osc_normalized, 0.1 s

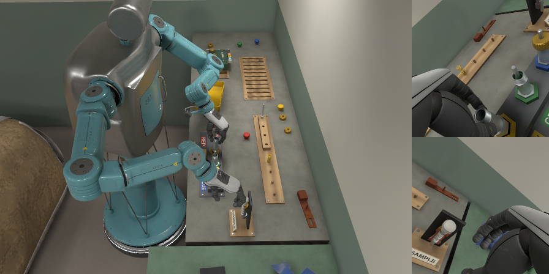R 508 -360 202, 0 0 -100, 100 0 0, 42, tips 15 18 124, 24 75 126, 7 76 125. L 393 -4 86, -7 -10 -99, -99 9 6, 8, tips 16 -30 124, 16 -62 125, 6 -45 63. Base. Camera 619 -1015 1139, -18 68 -71, 97 25 -1

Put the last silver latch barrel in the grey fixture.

[0.000, 0.000, 0.000, 0.000, 0.000, 0.000, 0.12, 0.000, 0.000, 0.000, 0.000, 0.000, 0.000, 0.000, 0.000, 0.000, -0.013, -0.005, -0.009, 0.030, -0.032, -0.001, 1.00, 0.000, 0.000, 0.000, 0.000, 0.000, 0.000, 0.000, 0.000, 0.000, 0.000, 0.000, 0.000]
